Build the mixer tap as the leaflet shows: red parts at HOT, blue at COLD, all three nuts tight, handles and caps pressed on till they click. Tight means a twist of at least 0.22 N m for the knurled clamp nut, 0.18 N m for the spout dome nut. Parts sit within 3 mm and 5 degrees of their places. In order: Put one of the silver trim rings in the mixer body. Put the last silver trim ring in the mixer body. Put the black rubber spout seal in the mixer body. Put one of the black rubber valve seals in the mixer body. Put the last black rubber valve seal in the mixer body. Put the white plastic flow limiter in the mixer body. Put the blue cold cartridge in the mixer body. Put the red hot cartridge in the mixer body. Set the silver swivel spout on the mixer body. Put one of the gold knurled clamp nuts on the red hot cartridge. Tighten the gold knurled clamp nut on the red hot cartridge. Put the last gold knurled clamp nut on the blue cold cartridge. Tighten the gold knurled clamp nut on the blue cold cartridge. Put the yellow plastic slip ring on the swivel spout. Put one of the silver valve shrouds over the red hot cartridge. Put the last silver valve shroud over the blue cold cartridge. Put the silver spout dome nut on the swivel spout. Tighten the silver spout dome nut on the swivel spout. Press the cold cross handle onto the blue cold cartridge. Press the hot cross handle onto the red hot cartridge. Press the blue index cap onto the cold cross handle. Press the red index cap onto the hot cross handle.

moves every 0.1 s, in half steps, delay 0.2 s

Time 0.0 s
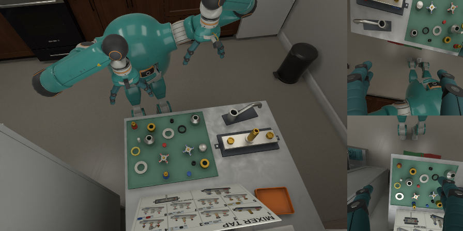C560 R458653361500600500595500531126t500425646i512574647m488574647e392629358 L529637395500600501404500470126t500575645i512426647m488426647e570614446

hold
R500494500 L500494502e497490506
R500482502e499484504 L500482502e494476511
R499466504498500500500e499468508 L497466504498500500500e494464511
R499452504e501456510 L497454504e495458507
R499442504498500500500e502450512 L499444504498500500500e494454501
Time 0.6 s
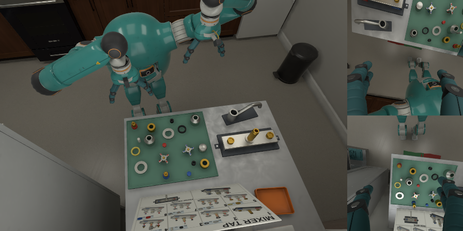C560 R458651361500600500595500530126t500425646i512574647m488574647e392627358 L529635396500600501405500470126t500575645i512426647m488426647e569612447

R500446502e500450512 L500444502e494454501
R498452502498500500500e498452514 L500452502498500500500e495454505
R498458502e496458514 L500458502e495456507
R500458502e498458514 L500458502e495458507
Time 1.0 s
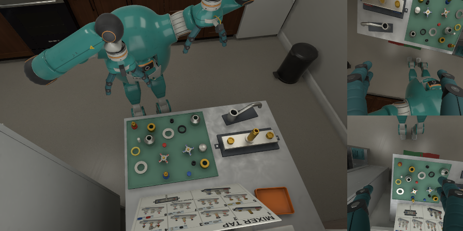C560 R458638362500600499595500530126t500425646i512574647m488574647e392616361 L528622397500600499404500470126t500575645i512426647m488426647e568602448

R500458502e500458516 L498458502e493456507
R500456500e497456520 L498458502498500498500e491456507
R500458500e499458522 L498458502e491458509
R500464500e499462522 L500462500500500500500e489460508
